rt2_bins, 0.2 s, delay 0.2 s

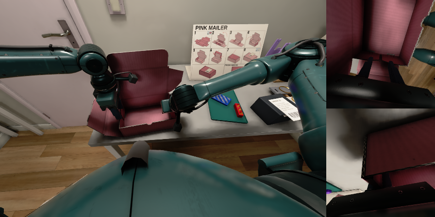R 424 -112 29, 55 1 -84, -3 100 0, 10. L 406 109 80, 1 -1 -100, -100 4 -1, 43. Base. Head -10 49. Camera 103 -14 417, 64 -12 -76, -18 -98 0

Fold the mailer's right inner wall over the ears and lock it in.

0 128 128 126 128 128 128 236 128 128 128 128 128 128 152 128 128 128 128 128
